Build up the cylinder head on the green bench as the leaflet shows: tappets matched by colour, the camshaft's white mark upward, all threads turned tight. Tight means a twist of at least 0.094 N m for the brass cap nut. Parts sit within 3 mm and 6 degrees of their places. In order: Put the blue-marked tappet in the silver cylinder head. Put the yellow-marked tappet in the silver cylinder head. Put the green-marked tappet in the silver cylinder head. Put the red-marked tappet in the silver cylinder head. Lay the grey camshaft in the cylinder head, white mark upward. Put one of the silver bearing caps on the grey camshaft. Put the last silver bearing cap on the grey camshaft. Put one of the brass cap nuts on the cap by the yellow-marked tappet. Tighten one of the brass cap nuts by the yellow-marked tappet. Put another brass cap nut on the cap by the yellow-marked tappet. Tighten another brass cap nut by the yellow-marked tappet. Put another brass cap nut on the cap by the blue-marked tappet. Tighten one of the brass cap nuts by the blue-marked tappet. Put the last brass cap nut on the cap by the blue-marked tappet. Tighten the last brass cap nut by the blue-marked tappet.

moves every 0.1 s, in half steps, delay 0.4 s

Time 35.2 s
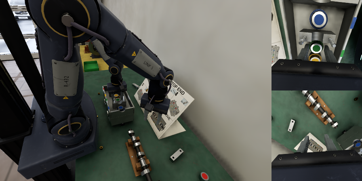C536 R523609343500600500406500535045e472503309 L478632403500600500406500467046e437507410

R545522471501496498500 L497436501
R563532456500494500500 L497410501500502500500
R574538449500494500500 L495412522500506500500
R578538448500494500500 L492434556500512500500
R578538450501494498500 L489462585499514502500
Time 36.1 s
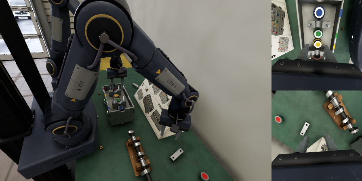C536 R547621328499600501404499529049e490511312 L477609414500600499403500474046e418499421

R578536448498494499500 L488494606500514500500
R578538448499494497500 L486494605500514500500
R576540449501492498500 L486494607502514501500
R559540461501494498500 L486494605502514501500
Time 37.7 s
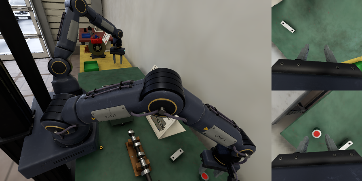C536 R583644305500600500402500518049e517543307 L468609498500600499401500516046e421509451

R498506499
R497518501
R497528501
R498532499
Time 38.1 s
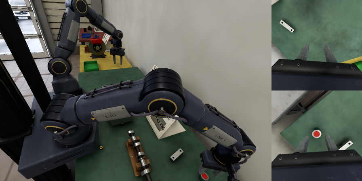C536 R583644305500600500402500518049e517543307 L468610498500600500401500516046e421509451

R498530499498498499500
R497522501
R499514502
hold
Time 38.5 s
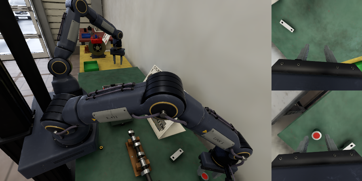C536 R583650305500600500402500518049e518546307 L468609498500600500401500516046e421509451

hold
R498496499500500500469
hold
hold
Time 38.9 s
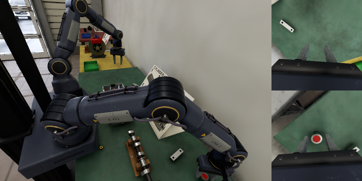C536 R583653305500600500401500517049e519548307 L468609498500600500401500516046e421509451

hold
hold
hold
R497496501
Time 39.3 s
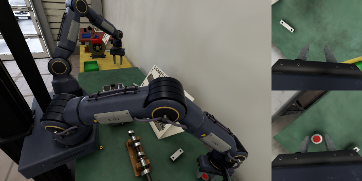C536 R583653305500600500401500517032e519548307 L468609498500600500401500516046e421509451

R495476503
R491454508501498498500
R472446529500494500500e478448516
R451446551500492500500e468434525
R438454568500492500500
R432464572500494500500
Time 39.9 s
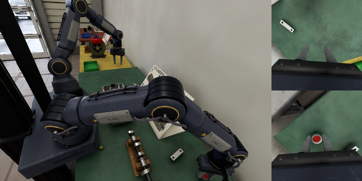C536 R583650305500600500401500517032e518545307 L468609498500600500401500516046e421509451

R431468574499492502500
R432468572501492503500
R432468570502492501500
R432468572500492500500
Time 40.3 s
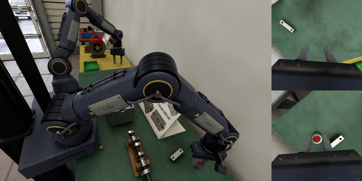C536 R572640317501600500401501511032e509530313 L468610498500600500401500516046e421509451

R431468574500492500500
R431468574499492502500
R432468572499494502500
R431468574502492501500
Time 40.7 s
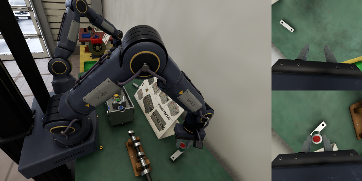C536 R557633333501600500400501505032e501519318 L468609498500600500401500516046e421509451

R432468572502492501500
R432468572500492500500
R431468574500492500500
R434468573499492502500
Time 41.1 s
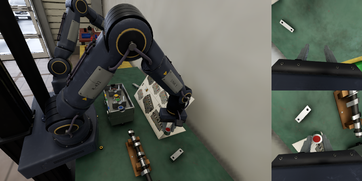C536 R542626350500600499400500500032e492512322 L468610498500600500401500516046e421509451

R432468572499492502500
R432470572502492501500
R432470572502492501500
R432468572500492500500e475490530
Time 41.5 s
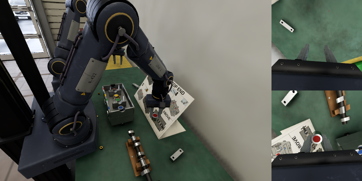C536 R528619366501600500400501494032e485507326 L468610498500600500401500516046e421509451

R434468571500492500500e477492532
R432468572502492501500e479494533
R432470570502494501500e483498532
R432468572500492500500e484500537
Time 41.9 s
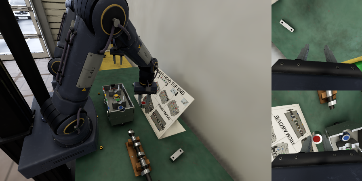C536 R513613382500600500401500487032e479505331 L468610498500600500401500516046e421509451

R432468572500492500500
R432470570502492501500
R432470570502492501500
R432468572500492500500
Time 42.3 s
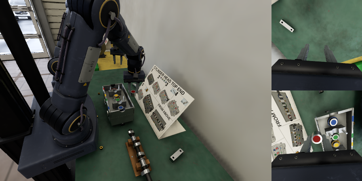C536 R498606398501600500402501482032e474504338 L468610498500600500401500516046e421509451

R434472571499492502500
R432480570499492502500
R442512561502490501500
R451542551503490499500
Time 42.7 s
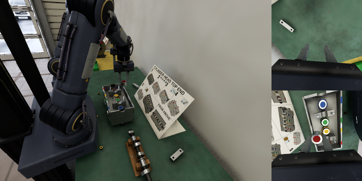C536 R483599415501600500403500476032e470504348 L468610498500600500401500516046e421509451

R471550530502492501500
R489542509500494500500
R499524497
R499508496
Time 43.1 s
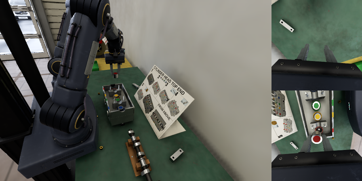C536 R470599430500600499405500469032e467508360 L468610498500600500401500516046e421509451

hold
hold
hold
hold
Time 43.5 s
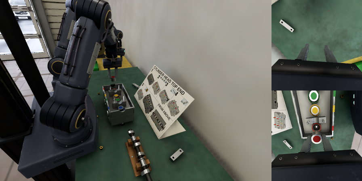C536 R467607433500600499406500466032e467510364 L468610498500600500401500516046e421509451

R500498494
hold
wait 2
R499522497
R499546497
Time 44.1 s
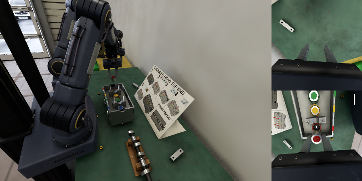C536 R467607432500600499406500466032e467510364 L468610498500600500401500516046e421509451

R501564498
R501570498502500501500
R499560497
R497546495
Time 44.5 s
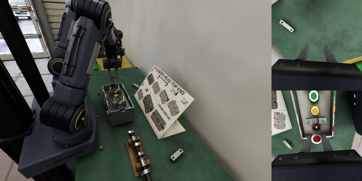C536 R467611432500600499406500466032e467512366 L468610498500600500401500516046e421509451

R499534497
R499526497
R499524497
R499522496
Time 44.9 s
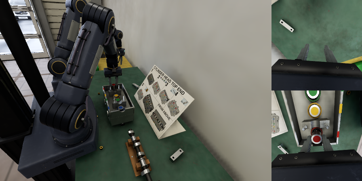C536 R467625432500600500406500466032e469516372 L468610498500600500401500516046e421509451

R499512496
hold
hold
R499502496500500500514
